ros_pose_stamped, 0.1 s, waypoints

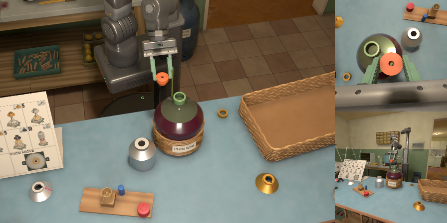R 40 430 307, 13 55 -83, 97 -23 0, 42. Base. Camera 375 1258 1230, -25 -57 -78, -92 39 1
pose: {position: {x: 0.0401, y: 0.4300, z: 0.3074}, orientation: {x: -0.749, y: -0.594, z: -0.230, w: 0.184}}
gripper: {position: 0.0419}
base: {forward: 0.0000, left: 0.0000, turn_left: 0.000}

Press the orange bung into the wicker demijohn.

pose: {position: {x: 0.0400, y: 0.4297, z: 0.3072}, orientation: {x: -0.751, y: -0.591, z: -0.231, w: 0.181}}
gripper: {position: 0.0319}
base: {forward: 0.0003, left: 0.0001, turn_left: 0.000}
